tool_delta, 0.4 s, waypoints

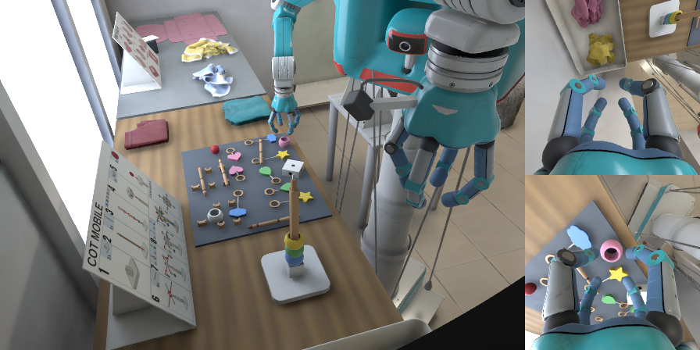R 39 687 1127, 0 100 -1, 40 -1 -92, 53, tips 0 -33 123, 33 0 123, 0 33 123, -33 0 123. L 165 276 314, 0 100 0, -73 0 68, 30, tips 0 22 123, 22 0 123, 0 -22 123, -22 0 123. Base. Camera 771, -4 62 78, 100 6 0

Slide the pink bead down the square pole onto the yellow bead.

R498499556500500500500t500500500i500500500m500500500r500500500 L500500500500500500501i500500500m500500500r500500500 B500500500
